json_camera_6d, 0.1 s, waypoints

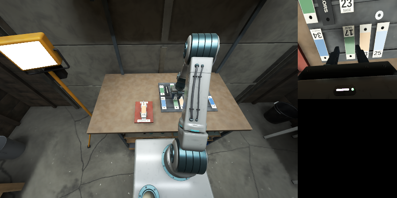R 227 -13 895, -1 59 81, 100 -1 2, 44. Base. Camera 795, 0 -59 -81
{"arm": {"position": [0.227, -0.013, 0.895], "rotation": [-0.020, -0.809, 0.588, 1.000, -0.011, 0.018], "gripper": 0.044}, "base": [0.000, 0.000, 0.000]}

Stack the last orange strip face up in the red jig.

{"arm": {"position": [0.277, -0.009, 0.917], "rotation": [-0.021, -0.806, 0.592, 1.000, -0.007, 0.025], "gripper": 0.044}, "base": [0.001, 0.000, -0.001]}
